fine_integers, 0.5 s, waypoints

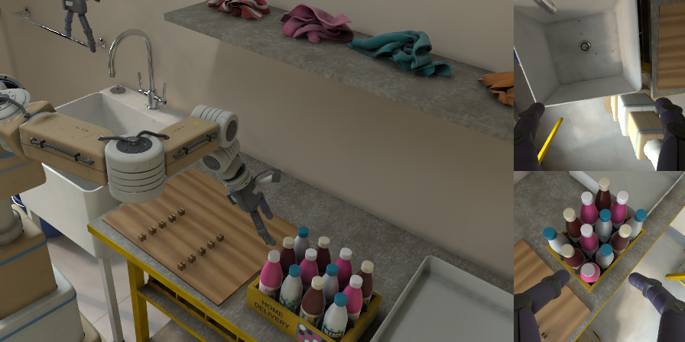R 401 -610 304, 38 -35 -86, -68 -73 0, 69, tips 0 -43 146, 0 43 146. L 454 279 454, 0 0 -100, 0 -100 0, 126, tips 0 75 146, 0 -74 147. Base. Camera -252 -1133 1051, 61 54 -58, 70 -71 7
40058,-60993,30438,26593,-10492,7325,6892,0,-4291,14555,0,4262,14637,45359,27880,45432,-31395,19,18,12610,0,7455,14602,0,-7403,14656,0,0,0

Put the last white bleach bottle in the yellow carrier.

done
